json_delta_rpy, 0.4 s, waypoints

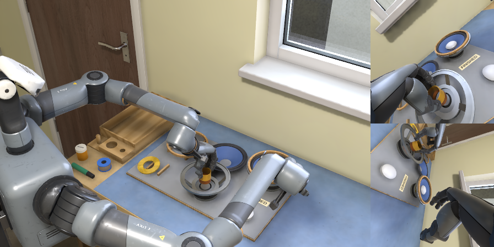R 718 -349 189, 62 -11 -78, 23 97 5, 67, tips 17 5 124, 27 88 125, 6 89 125, -13 40 66. L 589 -66 115, -1 0 -100, -97 -26 1, 34, tips 17 -20 124, 26 -71 125, 6 -71 124, -14 -43 56. Base. Camera -146 -1007 1193, 46 66 -59, 80 -60 -4

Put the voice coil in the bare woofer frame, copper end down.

{"right": {"position": {"x": -0.2, "y": 0.1, "z": 0.0}, "thumb": {"thumb_x": 0.1, "thumb_y": 0.0, "thumb_z": 0.0}, "index": {"index_x": -0.1, "index_y": 0.1, "index_z": 0.0}, "middle": {"middle_x": 0.0, "middle_y": 0.2, "middle_z": 0.0}, "ring": {"ring_x": 0.0, "ring_y": 0.0, "ring_z": -0.1}}, "left": {"position": {"x": -0.7, "y": 0.8, "z": -16.4}, "rotation": {"roll": -0.2, "pitch": -0.2, "yaw": 0.1}, "grip": 0.20, "thumb": {"thumb_x": 1.0, "thumb_y": -10.8, "thumb_z": -1.8}, "index": {"index_x": -0.4, "index_y": 5.9, "index_z": -1.1}, "middle": {"middle_x": 0.0, "middle_y": 4.9, "middle_z": -1.6}, "ring": {"ring_x": 0.2, "ring_y": -0.1, "ring_z": 0.0}}}
